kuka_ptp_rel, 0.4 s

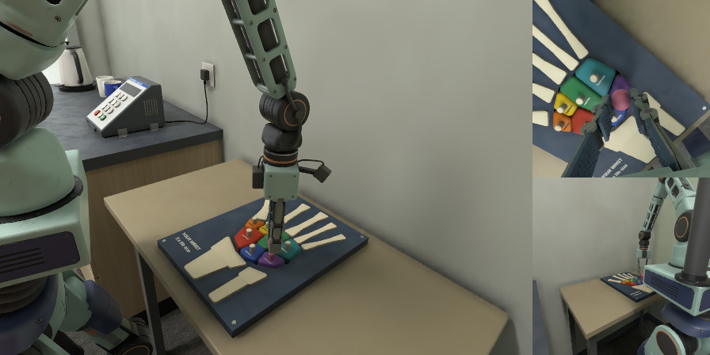R joints 19 35 11 121 -15 25 27, 431 -71 90, 0 0 -100, -40 -92 0, 27. Torso joints 402. Base. Camera 152 -527 516, 43 77 -47, 89 -46 5

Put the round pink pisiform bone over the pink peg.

PTP_REL {A1 -0.89, A2 0.68, A3 -0.51, A4 0.53, A5 -0.30, A6 -1.26, A7 0.80}
GRIP(21.4)
